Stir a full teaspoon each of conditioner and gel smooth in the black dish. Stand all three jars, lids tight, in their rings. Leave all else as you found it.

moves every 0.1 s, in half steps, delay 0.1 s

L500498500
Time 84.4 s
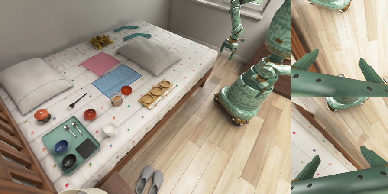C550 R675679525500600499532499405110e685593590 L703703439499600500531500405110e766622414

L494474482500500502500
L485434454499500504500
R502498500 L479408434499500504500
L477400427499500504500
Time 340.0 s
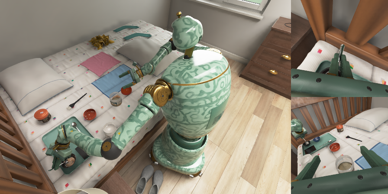C550 R455679438410531469468500595110e553642505 L378710305460568438416500554007e464657309

hold
hold
L500498500
hold
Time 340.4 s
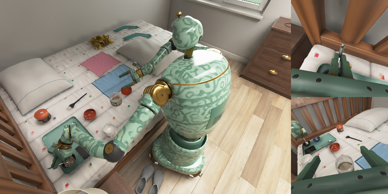C550 R455679438410531469468500595110e553642505 L377710305456565438419500558007e465657308

L504498499500502502500
L510500494500504502500
L512502490502494498500
L515504489510482494500
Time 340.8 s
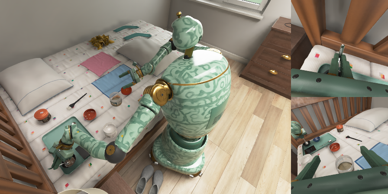C550 R455679438410531469468500595110e553642505 L379710304456566439419500558007e467658307

L514504493510476494500
L511504494510476494500
L509504496509478496500
L507504497509480496500
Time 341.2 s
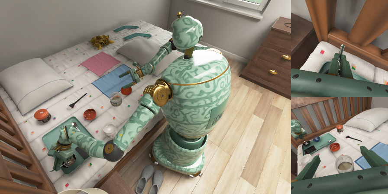C550 R455679438410531470468500595110e553642505 L381711303468571438411500545007e464658309

L504506499507484495500
L500504500507488497500
L491496504498504502500
L482488508486524507500
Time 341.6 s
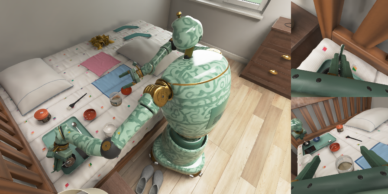C550 R455679438410531470468500595110e553642505 L381712303476575438407500536007e461657311

L481484510479538512500
L488484510479542514500
L499490504486532509500
L510496494495516503500
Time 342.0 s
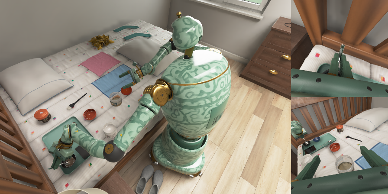C550 R455679438410531469468500595110e553642505 L378709305453562438420500560007e467657307

L519504486507488495500
L530510482517462489500e485500511
L539512488521438488500
L542512495523426491500
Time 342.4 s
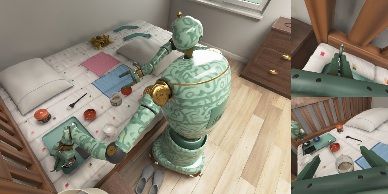C550 R455679438410531469468500595110e553642505 L383711302466569436412499547007e467658307

L531508509515434495500
L515500517507454497500
L497498512500502498500
L486498499500550500500
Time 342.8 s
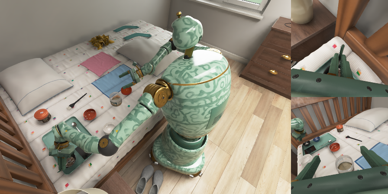C550 R455680438410531470468500595110e553642505 L387712304491576435401500514007e458657314

L485496486498558502500
L486490481491538504500
L501486488478498508500
L517482496465458511500
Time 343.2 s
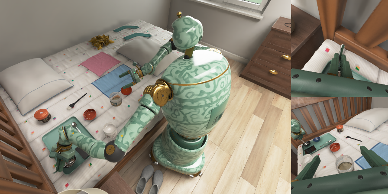C550 R455679438410531469468500595110e553642505 L385711301473572437408500540007e465658308

L516478501463444510500
L502480498474452507500
L492486498489466502500
L481500502508490500500
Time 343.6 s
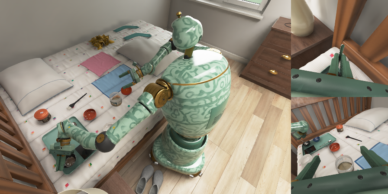C550 R455680438410531470468500595110e553642505 L386708301495556417400500506007e454657318

L472510504521518498500e502486490
L468514507527544498500e525480458
L464514517528562496500e538488449
L466514525524572491500e545500450
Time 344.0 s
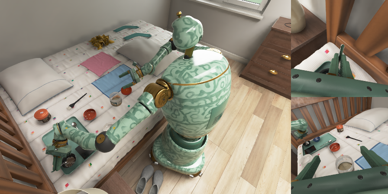C550 R455679438410531469468500595110e553642505 L381710303483567428403500523007e454656318

L473510529520570492500
L494504527511556496500
L513498517504536499500
L528498496500506500500
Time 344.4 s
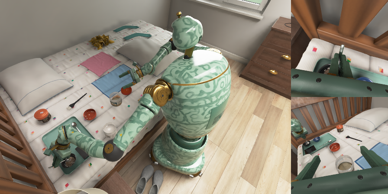C550 R455679438410531469468500595110e553642505 L377712308459576449423500563007e464658309

L536498475500478502500
L537496461493452505500
L535490462487436505500
L529484480474432509500
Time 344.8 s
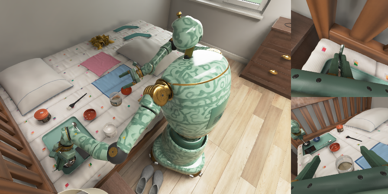C550 R455679438410531470468500595110e553642505 L384712303469573440411500546007e468660307

L526478495463436508500
L513474499466444507500e439506567
L497480497479454504500
L484494501498476502500
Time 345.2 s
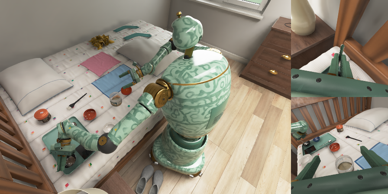C550 R455679438410531470468500595110e553642505 L388708301497557418400500504007e456660318

L477506501514504501500
L471510502525530499500
L465512509527552498500
L463514519526566495500e535470444
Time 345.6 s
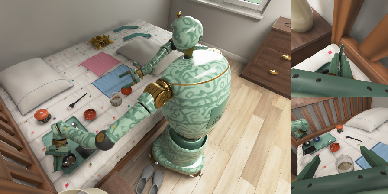C550 R455679438410531469468500595110e553642505 L382710302492565425401500511007e453659321

L467514528524572493500e545498450
L480508528518564494500e550516460
L499500522507548497500
L520498504502520500500
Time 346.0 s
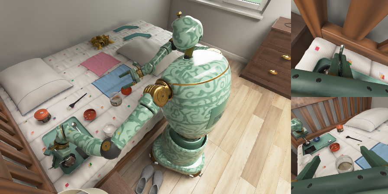C550 R455679438410531469468500595110e553642505 L377712307464576446417500555007e461656311

L536500477500486500500
L533500468500472500500
L518498481
L505498495500494500500
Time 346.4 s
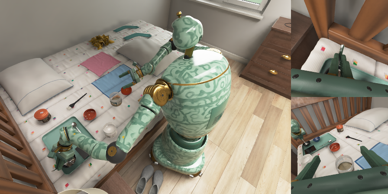C550 R455679438410531469468500595110e553642505 L383712304467576444413500550007e467659307

hold
hold
L519490490485464505500
L534482483469432510500
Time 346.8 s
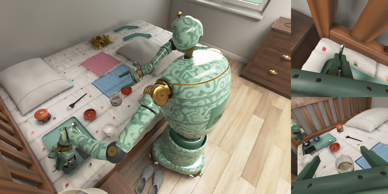C550 R455679438410531469468500595110e553642505 L383712303469575442411500547007e467659308

L527478489467434509500
L513480495472446504500
L504484499479454502500
L490492500496476501500
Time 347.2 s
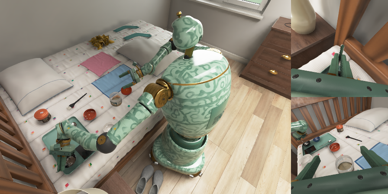C550 R455679438410531470468500595110e553642505 L388709301498559419400501503007e455658317

L477504501514502501500
L469512503525532499500e518490471
L465516511529556498500e541504452
L468514516525566497500e553508446
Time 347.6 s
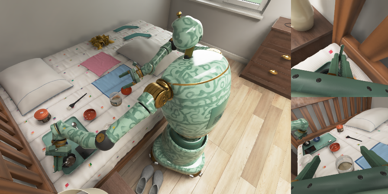C550 R455680438410531469468500595110e553642505 L382711302488569429401501517007e456659318

L475508519519566496500e551506452
L493504515511548496500
L514500501504518499500
L527496487498484502500
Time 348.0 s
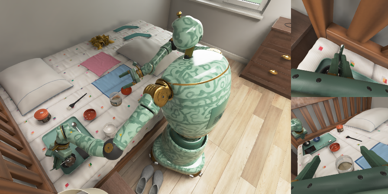C550 R455679438410531469468500595110e553642505 L379712305469575442412500548007e463660311

L533494479491458504500
L531490480485446505500
L525484489476446505500
L513484499481460504500
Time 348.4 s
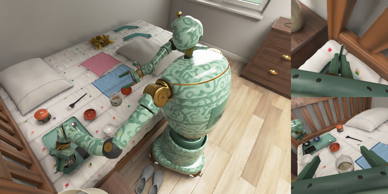C550 R455679438410531470468500595110e553642505 L386711301485570430402500520007e462661313

L496488501491480502500
L488498499502500498500
L485504501511516498500
L487508501515522499500
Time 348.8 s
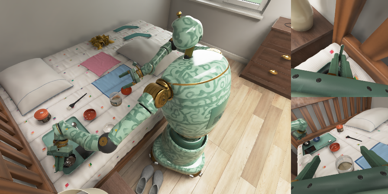C550 R455679438410531469468500595110e553642505 L385710302491567427401501512007e457660318

L493506503512520501500
L498504502508516500500
L498504500509514498500
L500504500507510497500
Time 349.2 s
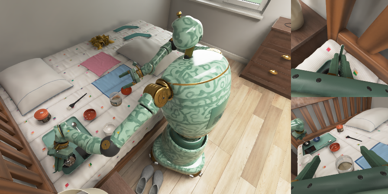C550 R455679438410531469468500595110e553642505 L383711302483573434403500525007e460660314

L507502497504504499500
L515496497496490501500
L523488497485472503500
L523486499477460503500
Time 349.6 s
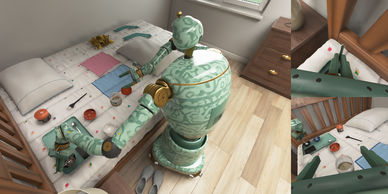C550 R455679438410531470468500595110e553642505 L386711302487571430402500518007e460660314

L516484499475456503500
L502486498484466501500
L488496499500486500500
L477506501514516501500
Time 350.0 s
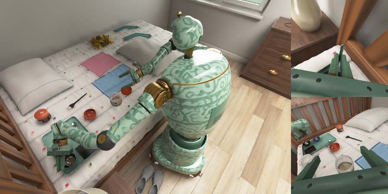C550 R455680438410531470468500595110e553642505 L387709301504563422400500495007e453662323

L469512503522542501500
L466514513523560497500
L468512524520570494500
L487506522513556497500
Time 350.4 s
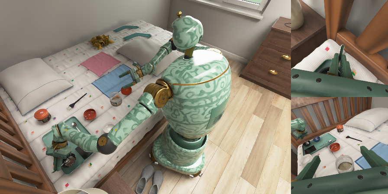C550 R455679438410531469468500595110e553642505 L381712303482573434404501527007e456657316

L512500511506530499500
L522500503502490500500
L520502500500448500500
L514498493500428500500e437486554
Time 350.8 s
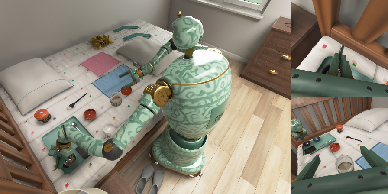C550 R455679438410531470468500595110e553642505 L383713306476576439407500536007e463658311

L510492482498432500500e447496556
L498486481489474502500e473496529
L478478489474532505500
L476478497464564507500
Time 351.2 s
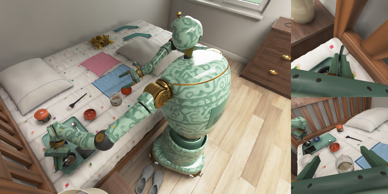C550 R455679438410531470468500595110e553642505 L383711303496572431400500506007e453657320

L484480507461568510500
L499490506476550507500
L515498495498526502500
L525504487513496495500
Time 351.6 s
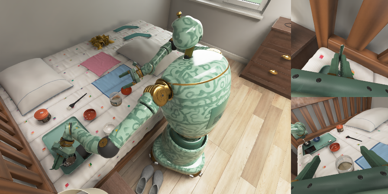C550 R455679438410531469468500595110e553642505 L381708304462555426411500546007e460653311

L532510486523470491500
L537514492526446491500
L544514497526430493500
L541512509521426496500
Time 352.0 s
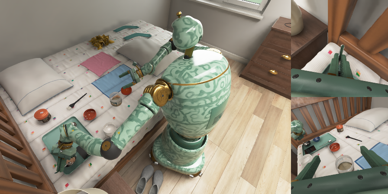C550 R455679438410531470468500595110e553642505 L388711301484569429402499522007e462656310

L532508521515430499500
L514502521508448500500e456480542
L490496516504472501500e465494539
L483494511502490500500e480508528
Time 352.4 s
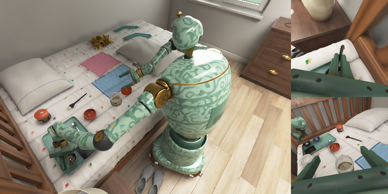C550 R455679438410531470468500595110e553642505 L392712305514575435402500479007e453653319

L489498506e491508514
hold
hold
L498498498500504500500
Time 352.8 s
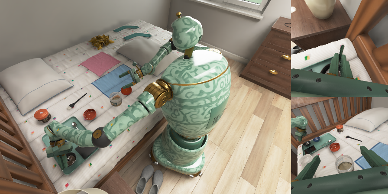C550 R455679438410531469468500595110e553642505 L390712306515575436403500477007e450654322

L478498489500520500500
L460498479498540502500
L455488480485558503500
L459480493471572504500e520470463
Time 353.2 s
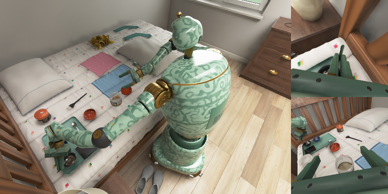C550 R455679438410531469468500595110e553642505 L384711302498572431400499502007e451651319

L474480507464572505500e534492458
L490482508465564509500e547512453
L506490501482542506500
L519498490500518500500
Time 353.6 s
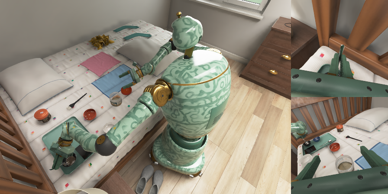C550 R455680438410531469468500595110e553642505 L380708304464556425410500543007e457651313

L526506485515488495500
L532510486523462491500
L538514494526440491500
L545514501526428495500
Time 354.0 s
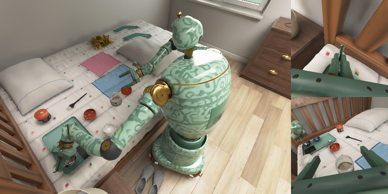C550 R455679438410531470468500595110e553642505 L386710301477566429405500530007e462654309

L540510513521428498500e453476537
L527504518513438499500e452474541
L496498507506472499500e469486530
L464496494502514500500
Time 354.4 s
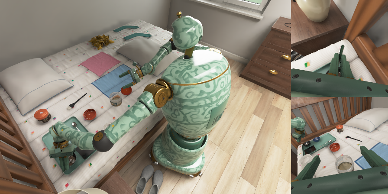C550 R455679438410531470468500595110e553642505 L392712304511575435401500484007e453651317

L454492488494540501500
L457488493485552501500
L467484499477556503500
L481484504472552506500
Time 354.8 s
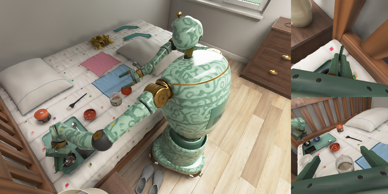C550 R455679438410531469468500595110e553642505 L383710302487569429402500518007e454649316

L500492502483534504500
L513500495500510500500
L524506491513480497500
L532510493519458496500
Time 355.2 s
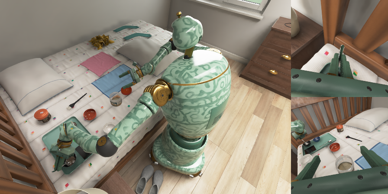C550 R455679438410531469468500595110e553642505 L384710302477565428405500530007e458651312

L531510500521448496500
L525510505519448498500
L507504508512466501500
L487500505504492501500
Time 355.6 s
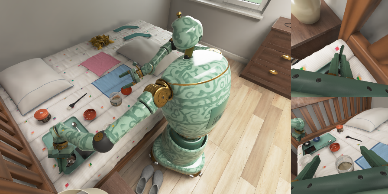C550 R455679438410531470468500595110e553642505 L389712302504575434400500494007e453649317

L472494498494520501500
L464488494484542501500
L469484500477552503500
L481484504474552505500
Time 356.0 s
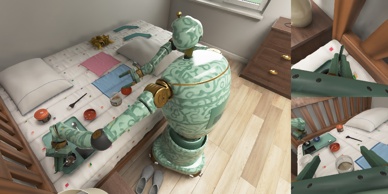C550 R455679438410531469468500595110e553642505 L383710302487568428402500518007e453647316

L500490502485534503500
L515498495500510502500
L526506491511480498500
L532510493519456496500
